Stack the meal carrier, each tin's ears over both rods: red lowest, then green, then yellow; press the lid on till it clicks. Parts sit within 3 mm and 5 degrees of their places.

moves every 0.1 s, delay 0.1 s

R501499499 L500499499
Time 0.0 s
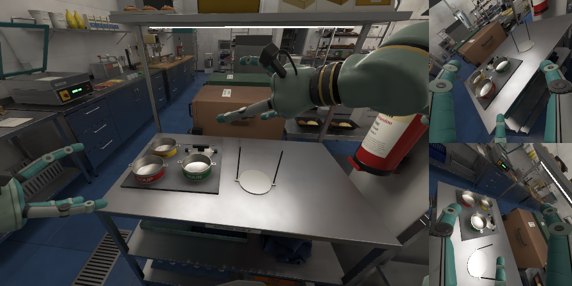C533 R517531343441536572567473569142t500418647i571541647m429541647e616539305 L427570315557535574579502438142t500582647i571459647m429459647e366603235

Lt500502499i502499499m498499499
Lt500510495i509495495m491495495
Lt500519488i517490489m483490489
Lt500523483i521488484m479488484
Lt500518485i517490486m483490486
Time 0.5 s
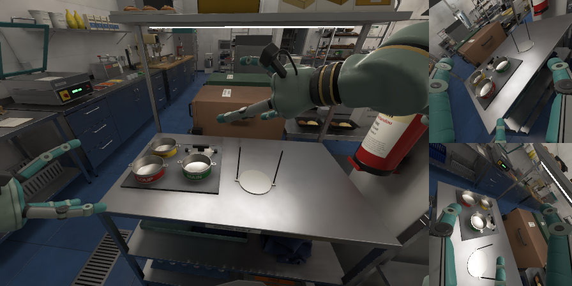C533 R517531343441536572567473569142t500418647i571541647m429541647e616539305 L427570315557535574579502438142t500596639i583452640m417452640e366603235

hold
Lt500503497
hold
hold
B503500495
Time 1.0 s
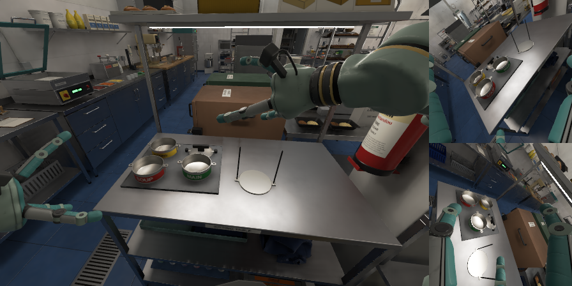C533 R517531343441536572567473569142t500418647i571541647m429541647e616539305 L426570315557535574579502438142t500609627i596445629m404445629e366603235

B509499483
R500499500 L501499500 B518497466
B527495451
B534494438
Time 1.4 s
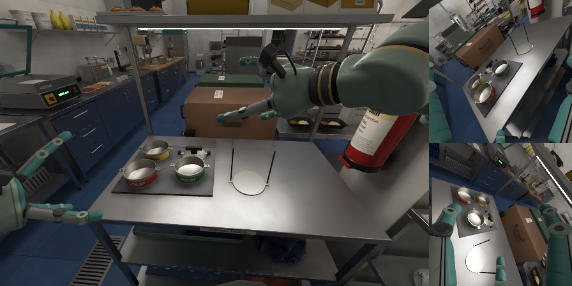C533 R517531343441536572567473569142t500418647i571541647m429541647e615539308 L427570315557535574579502438142t500609627i596445628m404445628e367603233

B538494430
B540493427
B538493430
B534494437
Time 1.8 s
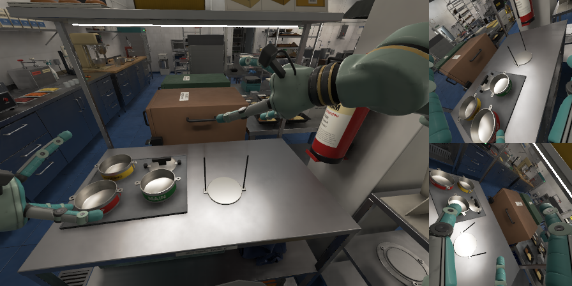C533 R517531343441536572567473569142t500418647i571541647m429541647e614539305 L427570315557535574579502438142t500609627i596445628m404445628e367603229

B528495448
B521497462
B511498480
hold
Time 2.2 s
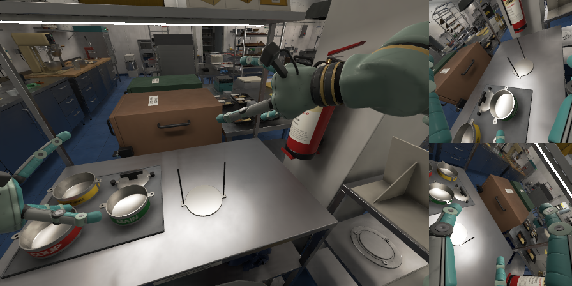C534 R517531342441536572567474569142t500418647i571541647m429541647e615538304 L427570314557536574579502438142t500609627i596445628m404445628e366602232

hold
hold
hold
hold
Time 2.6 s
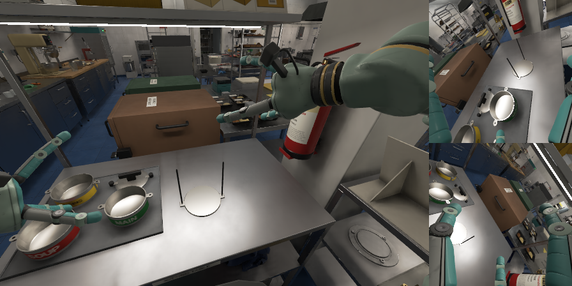C533 R517531342441536572567473569142t500418647i571541647m429541647e616538306 L427570314557535574579502438142t500609627i596445628m404445628e366603236

hold
hold
hold
hold
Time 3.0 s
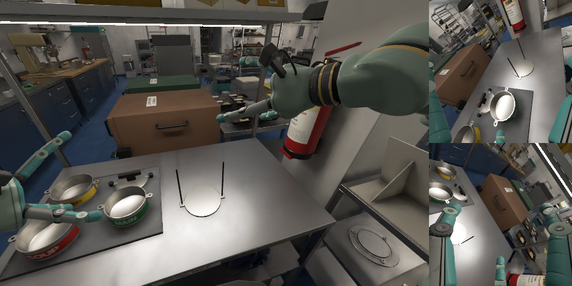C533 R517531343441536572567474569142t500418647i571541647m429541647e616539305 L427570314557535574579502438142t500609627i596445628m404445628e366603235

hold
hold
hold
R508499491 L494503500498497499500t500495504i495503504m505503504
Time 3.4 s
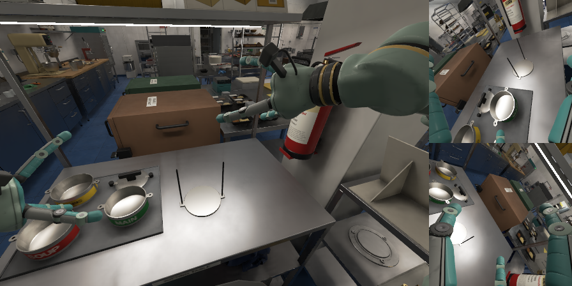C533 R517531343441536572567473569142t500418647i571541647m429541647e616539305 L427570315557535574579502438142t500609627i596445628m404445628e366603235

R517499482 L487507499495493499500t500488510i488507509m512507509
R526498473 L479512499491489498500
R530498469 L475514499489486498500t500487510i491505507m509505507
R528498471 L473515501487483497500t500494504i493504505m507504505
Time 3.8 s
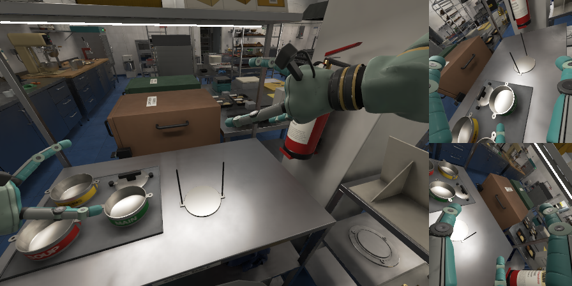C533 R523531337441536572568473569142t500418647i571541647m429541647e620539301 L422573315552539576583497445142t500598636i585451636m415451636e366602232

R522499477 L473516502486482497500t500495503i494504504m506504504
R513500486 L473515502486481496500t500497502i493504504m507504504
L474515502486482497500t500486506i480511509m520511509e493486496
R502499498 L475514501486482497500t500498501i496502502m504502502
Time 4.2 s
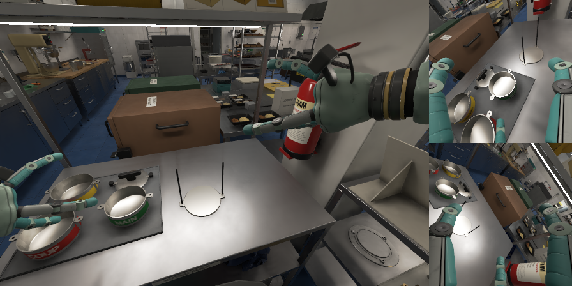C533 R530531330441536572567473569142t500418647i571541647m429541647e626541293 L412579316537550578593486465142t500591641i577455642m423455642e363598228

L476513501485482497500t500487505i482510507m518510507
L477513501485481496500t500506498i510495496m490495496
L477512501486481497500
L478512501486481497500
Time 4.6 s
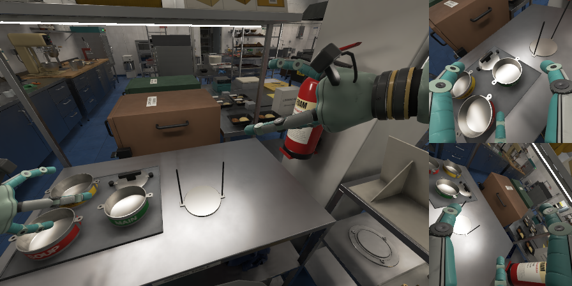C533 R530531330441536572567473569142t500418647i571541647m429541647e627541292 L403584317523562575597478489142t500585644i570460646m430460646e360592227

L478512501486481497500i505497497m495497497
L478513501485482496500
L477512501486482497500
L477512502486482497500
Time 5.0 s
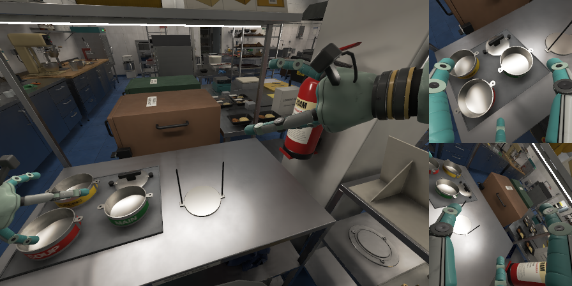C533 R530531330441536572567473569142t500418647i571541647m429541647e627541292 L395589317510574567595474514142t500591642i578455642m422455642e358586229

L477512502486481497500
L477513502486481496500
L476514502486482497500
L476515502486482497500
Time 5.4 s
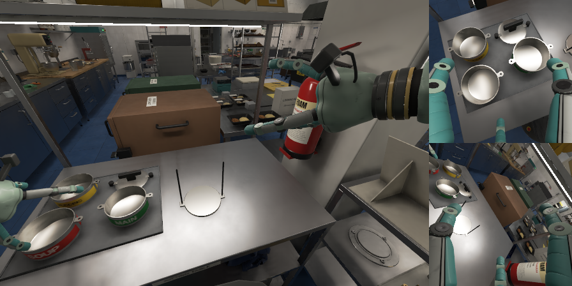C533 R530531330441536572567473569142t500418647i571541647m429541647e627541292 L388594318501583556590474536142t500591642i578455642m421455642e357581233

L476516502485482497500
L475517502485482497500
L475519502486482497500e501490515
L475521502487482497500e500489511
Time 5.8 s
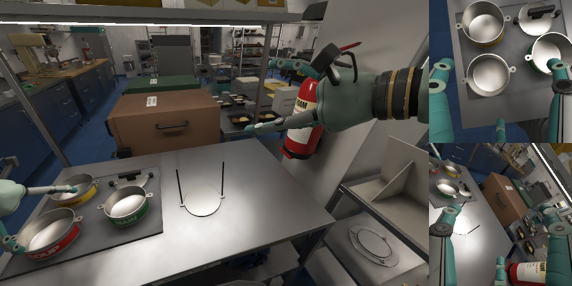C533 R530531330441536572567473569142t500418647i571541647m429541647e627541292 L378600319494592538577480561142t500591642i579455642m421455642e357578238

L475522502488484497500e500490510
L479521501491488498500e500494506
L483519501494492499500
L491512500
